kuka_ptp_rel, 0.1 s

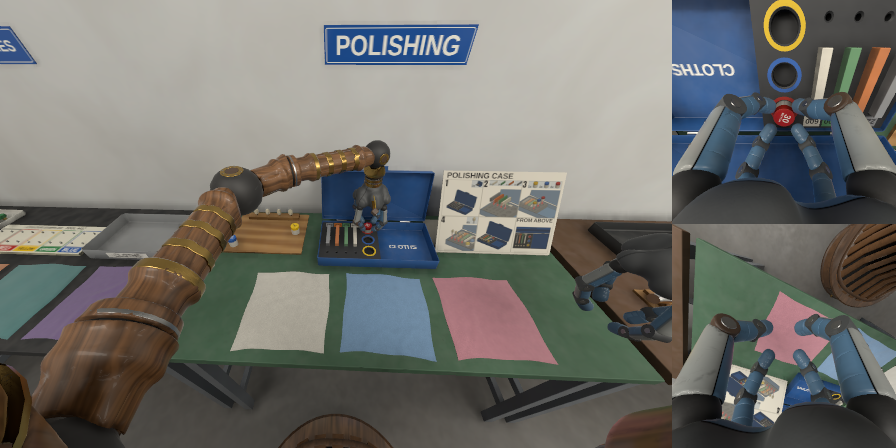R joints 107 90 -68 133 106 -106 -41, 359 -530 1079, 0 0 -100, 34 94 0, 50, tips 0 -35 179, 34 0 179, 0 34 179, -34 0 179. L joints 5 90 -93 65 91 -87 15, 780 -98 921, 0 0 -100, -71 71 0, 40, tips 0 30 179, 30 0 179, 0 -29 179, -30 0 179. Torso joints 246. Base. Camera 120 -1 1498, 75 3 -66, 4 -100 0

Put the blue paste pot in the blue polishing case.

R: PTP_REL {A1 -0.06, A2 0.16, A3 0.21, A4 -0.10, A5 0.25, A6 -0.07, A7 0.04}
R: GRIP(49.8)
L: PTP_REL {A1 1.18, A2 1.22, A3 0.44, A4 1.27, A5 0.92, A6 -0.83, A7 0.08}
L: GRIP(41.2)
L: SET_thumb({thumb_x 0.0, thumb_y 1.4, thumb_z 0.0})
L: SET_index({index_x 2.1, index_y 0.0, index_z 0.0})
L: SET_middle({middle_x 0.0, middle_y -1.9, middle_z 0.0})
L: SET_ring({ring_x -2.3, ring_y 0.0, ring_z 0.0})
SET_torso({t1 -2.0})
